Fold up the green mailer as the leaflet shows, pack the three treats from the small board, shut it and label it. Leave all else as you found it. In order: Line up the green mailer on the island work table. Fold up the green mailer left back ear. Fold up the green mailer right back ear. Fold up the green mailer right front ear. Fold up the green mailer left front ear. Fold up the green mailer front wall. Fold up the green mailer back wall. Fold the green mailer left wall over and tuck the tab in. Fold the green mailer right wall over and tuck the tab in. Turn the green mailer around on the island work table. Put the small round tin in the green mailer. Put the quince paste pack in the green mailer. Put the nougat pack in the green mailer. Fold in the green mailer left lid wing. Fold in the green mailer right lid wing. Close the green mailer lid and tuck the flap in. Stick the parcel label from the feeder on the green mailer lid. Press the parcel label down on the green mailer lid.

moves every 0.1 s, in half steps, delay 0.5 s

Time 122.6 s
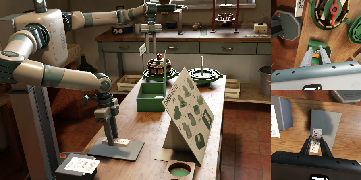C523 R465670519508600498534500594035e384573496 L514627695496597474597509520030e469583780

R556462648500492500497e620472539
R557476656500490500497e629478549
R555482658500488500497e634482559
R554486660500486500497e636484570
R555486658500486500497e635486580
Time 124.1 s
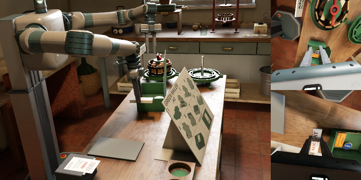C523 R495658595508600498517501598035e442564527 L514627695497597474597509520030e469583780

R540506658500500498497
R537518656
R529552635
R519594603
R510616564
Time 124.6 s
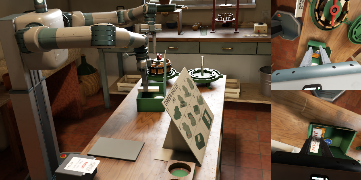C523 R505658629508600498512501599035e461564554 L514627695496597474597509520030e469583780

R504614529
R501588508502500498497
R498562498502500498497
R498538498502500498497
R496520498500500498497
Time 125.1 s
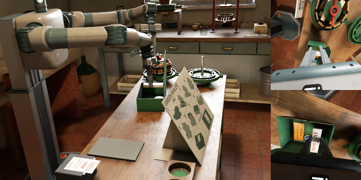C523 R512667658508600498513501599035e471572584 L514627696496596474597509520030e469583780

hold
hold
hold
hold
hold
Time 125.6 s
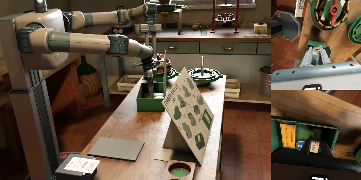C523 R512684660508600499513500599035e471584590 L514627695497596474597509520030e469583780

R497498496 L497496496
hold
hold
R499498496
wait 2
R498498498500500500510
hold
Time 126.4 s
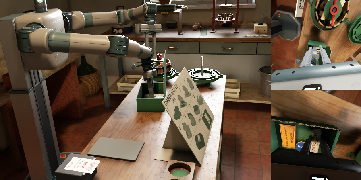C523 R512684660509600499513500599035e471585590 L514627695496596474597509520030e469583780

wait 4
R496484499 L501496496
R494458499 L505494493
R489420495502512500500 L514492486502504498500
R481380490502532500500e501420474 L523488481506508497500
R470364468504556502505 L527486475510512497520
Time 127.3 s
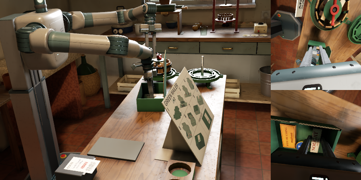C523 R512684660508600499513500599045e471585589 L514627695496596474597509520030e469582780

R464364437504576502500 L532484472513516496500
R460386402503590504500 L532484472515518496500
R462408372505596505500 L534486472517520494500
R464426356505598505500 L532486472517522494500
R467434347505598505500 L534490472517522494500
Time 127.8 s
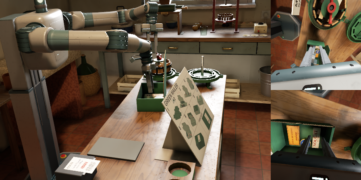C523 R511671659509600499522499597046e472578587 L517626693496597476598508518030e471582777

R471434347505598507500e439458373 L532494472515520494500e530476437
R483428349505598507500e434456383 L532500472515520494500
R509422364503596506500 L530506472515520494500
R547414387503592504500 L528512471515520494500
R587414416501574504500 L526518471513516496500
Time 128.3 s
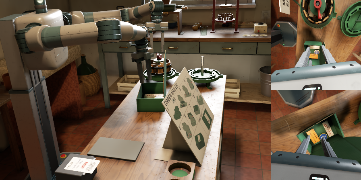C523 R504651640506600498572497570050e466562566 L524624688497599485600504506050e478578765

R616424444502544502500 L525526475
R616456474 L521526480
R595496500 L514524486
R561522514 L507514489
R530522514
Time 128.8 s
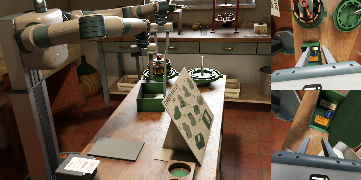C523 R505634609501600500600499501050e453552543 L531625681499600498600501490050e483574752

hold
L496498499
hold
hold
hold
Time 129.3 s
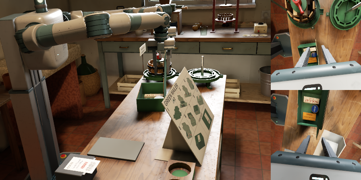C523 R525629605499600501599501487050e458552551 L535630678499600500599501488050e484575745

hold
R498498502 L498498502
R498498504 L498498504
hold
hold
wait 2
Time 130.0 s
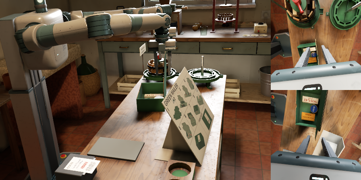C523 R526630605500600500599500488050e459553552 L535630677500600500599500488050e485575745

hold
Le502480496
Re503502506 Le500460500
L498496500e498444502
Le499438496
Le497440496
Le497440490
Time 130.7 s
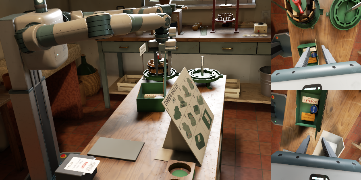C523 R526630606500600500599500488050e459553553 L535630678500600500599500488050e484575745

Le495442489
Le496448487
hold
hold
hold
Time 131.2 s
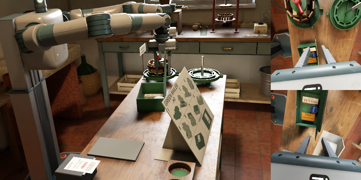C523 R526630606500600500599500488050e459553553 L535630678500600500599500488050e484565746

hold
R496502499 L498502502
R496522499 L494522501
R494546499 L492546501
R492566499 L490566499e507536495
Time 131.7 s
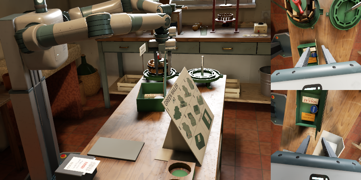C523 R526630606500600500599500488050e459553553 L535630678500600500599500488050e483555745

R494568499 L492568499e504534497
R494548499 L492548499
R496524499500500500460 L494524499500500498460
R496506499500500500460 L496504501500500498460
R496500499500500500460 L496498501500500500460
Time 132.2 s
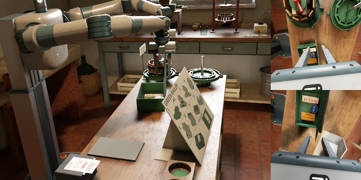C523 R525635606500600500599500488050e459555553 L534634678500600500599500488050e483557745

R496498499500500500479 L498498500500500500482
L498498500
hold
R496498501500504500500 L494498499500498500500
R492498503500520500500 L490498499500480500500
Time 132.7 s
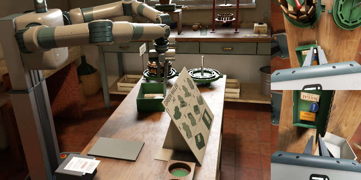C523 R525643605500600500599500488009e460560552 L534642678500600500599500488007e484561746

R483498504500540500500 L482498500500458500500
R475498509500574500500e498488500 L472498496500424500500
R468498516500602500500e498476504 L465498492500396500500
R465498524500622500500e500468512 L460498483500376500500e499484496
R468498530500630500500e504468519 L461498477500368500500e499484490
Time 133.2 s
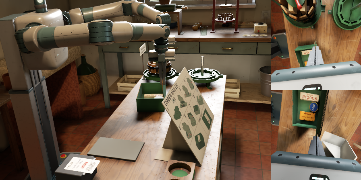C523 R525643605500600500599500487002e460560552 L534642678500600500599500489002e484561746

R471498537502630498500e505472521 L463500471498370498500e502482484
R475500539502626496500 L466500467497374496500e502484482
R475502539503616488500 L468504468493384489500e499480490
R473506535505602478500 L466508469489398478500
R470512530506584467500 L463514475486416468500
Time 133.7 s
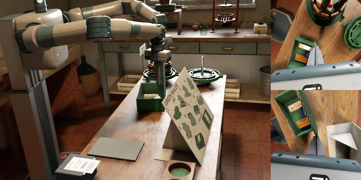C523 R520643608501600500573499432002e458556551 L528642677501600500587499549002e483559748

R463520522504560454500 L460522485485440456500
R456528515503538444500 L454530494485462446500
R453536508500520439500 L453538502487482440500
R453540506496508437500 L455542506490492438500
R459544503494502439500 L459546507492498436500
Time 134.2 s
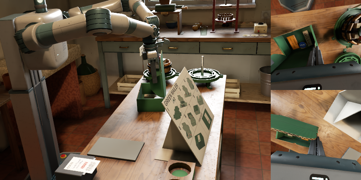C523 R515644615510600499498499400002e458549553 L521643670509600499521499598002e482554746

R466548502490498436500 L465550508496502435500
R470550500490496438500e539604543 L471552508498504435500e521606458
R476544499489494446500e537594555 L477546507499506443500
R482536500487494456500e535572561 L483538506502506454523e510600469
R488522500491496473500e523548543 L489524505502504470500e504574482
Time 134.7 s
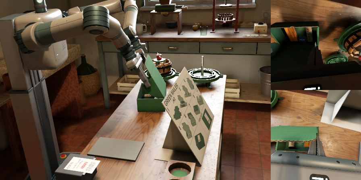C523 R507650618545589494478505403002e457547551 L514649669544589495501505600002e481554750

Re511524526 L494512503e499546492
Le498520500
L494498501502500500500
L477488505505502511500
R498498500500500498500 L457478509505502521500e498460512
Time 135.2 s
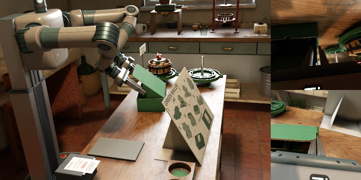C523 R502659618577563491484505401002e464566559 L508659670577563490508506600022e485574743

L444466515505502525500e497448520
L443462521505502523500e493448525
L462468546505500527500e482440562
L483474572504498535500e463430602
L515448576488492545500e435402647
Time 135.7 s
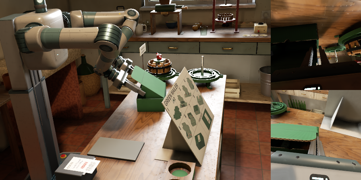C523 R501661619581558490485504401002e465568563 L506660671580560490509504600025e485579743

L539412559471486555500e413388664
L548376518454478559500e410390640
L542362473448474560500e432422592
L523370428444474561500e466470542
L502396385441474565500
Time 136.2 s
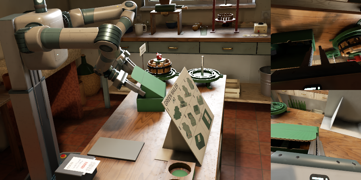C523 R501661618581558490485504401002e465568563 L498654680566575493509502600025e482567752

L482432357439472569540
R498498498 L462474338439472571540
L454498341446474564540e545570445
L455512363464482544540
L464512399481490524540
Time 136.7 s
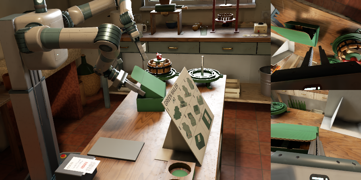C523 R501661619581558490485504401002e465568562 L506630679532591473486532594025e468549777

L475510440493496509533
hold
hold
hold
hold
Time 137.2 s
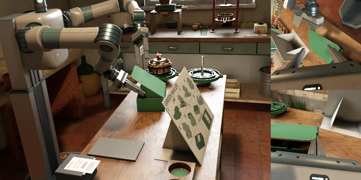C523 R501661619581558490485504401002e465568563 L500625649502583444452550572106e475558769

hold
hold
hold
hold
hold
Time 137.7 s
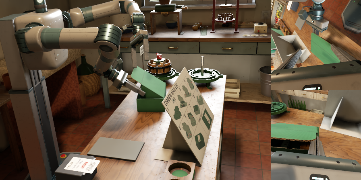C523 R501661618581558490485504401002e465568562 L498626644500582442451550571128e477559764

R498498500500500498523 L498516500500502500500
R494496499500500500500 L500530500
R478488501501500510500e492490481 L502532500
R457476503499498522500e483486462
R443466501501498524500e477486445
R441462491501498524500e470492438
R453470460503500527500e454472414 L496500499500500498500
R473474430506500535500e426452380
R514454417515496540500e392428351
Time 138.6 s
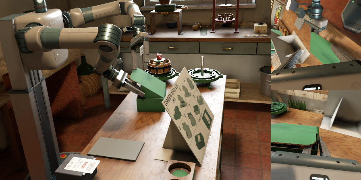C523 R500661618580559490485504401025e465568562 L498630644499582442451550571128e478562764

R556428424525490543500e372414349
R595416453533486540500e393416392
R617422485537486539500e437450444
R631444519538486537500e493504491
R636466541537486539525e535548525
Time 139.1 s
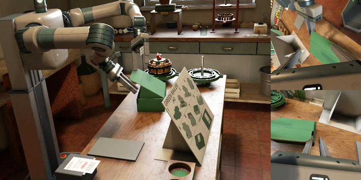C523 R490654614567574491485502401025e457563547 L498631644500582442451550571128e478562764

R629488563537486539500e567570557
R617504577536486537500
R597520597536486537500 L492508501
R570538618535484539500 L475532503
R544560633534486537500 L461560505
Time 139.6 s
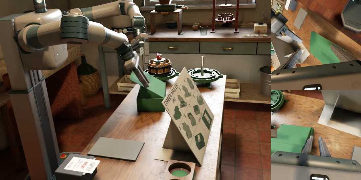C523 R505642604545589510490516402025e440550527 L498631643500582443451550572128e478562764

R525582636525488527500 L457582507e501540504
R512602625516494518500 L459594505e504546497
R499624601 L463600505
R489632573 L467602504
R478620548 L471600504496500501500
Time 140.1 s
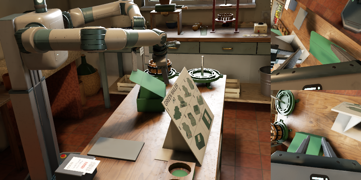C523 R531641617517592537491538408050e455566543 L498632644500582443451550572128e478563764

R478588529 L477592503492500501500
R482548516 L485584504490500501500e491568511
L494574503490500501500
L502560502
L508540499
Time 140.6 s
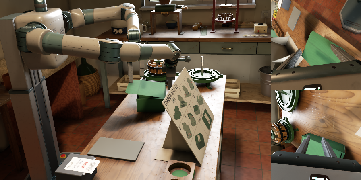C523 R537663643499586551489550414050e466585566 L490652645500582442452550571128e478572764

L510520499
L512506498
L523496497
L533488494
L541474493
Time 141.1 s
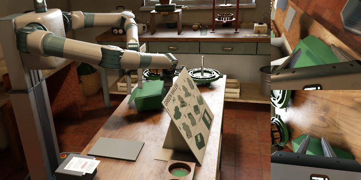C523 R534674647500586550489550414050e466592568 L487669646498578438451554568128e476586766

L541460491
L537448493504502497500e512460485
L531440494511502495500
L523436493515500496500
L519440490519500496500
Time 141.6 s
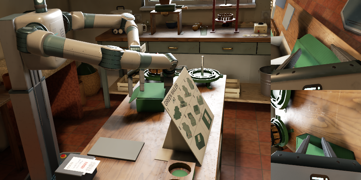C523 R535674647501586550488550414049e466592568 L489672646498578437450554568128e476588765

L522452489521500495500
L530466486523502495500
L536484486523502495500
L534498488523502497500
L525504493
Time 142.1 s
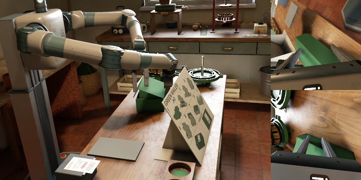C523 R535674647500586550488550414050e466592568 L496663644499580440451552570128e478580763

hold
hold
R494496499500498500500
hold
L500496498504502499500
